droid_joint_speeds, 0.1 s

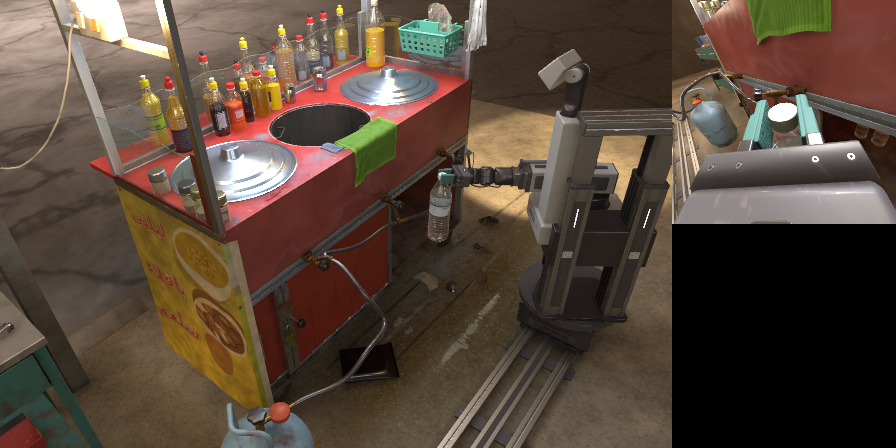R joints -87 6 6 115 -15 -114, 35 590 607, -19 97 11, 98 19 0, 30. Torso joints 316. Base. Camera -1806 750 1680, 81 13 -58, 11 -99 -7

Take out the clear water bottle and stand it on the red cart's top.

[0.02, 0.001, 0.001, -0.06, -0.01, 0.06, 1.00, 0.099, 0.000, 0.000, 0.00]
